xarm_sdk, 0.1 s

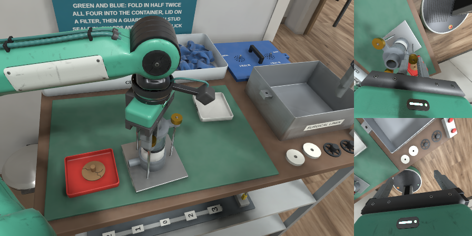R 571 -220 260, 0 0 -100, 0 -100 0, 110. L 407 241 179, 0 -1 -100, -97 24 0, 23. Base. Camera 77 190 591, 70 1 -72, 13 -98 12
right.set_servo_cartesian([570.7, -220.3, 259.8, 179.9, 0.1, 0.0])
right.set_gripper_position(850)
left.set_servo_cartesian([406.9, 240.7, 179.4, 179.9, -0.7, -104.0])
left.set_gripper_position(178)
base.move(0.0, 0.0, 0.0)

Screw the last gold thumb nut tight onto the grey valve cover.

right.set_servo_cartesian([570.8, -220.4, 259.8, 180.0, 0.1, 0.0])
left.set_servo_cartesian([407.3, 240.2, 178.6, 179.9, -0.7, -115.5])
left.set_gripper_position(1)
base.move(0.0, 0.2, 0.0)
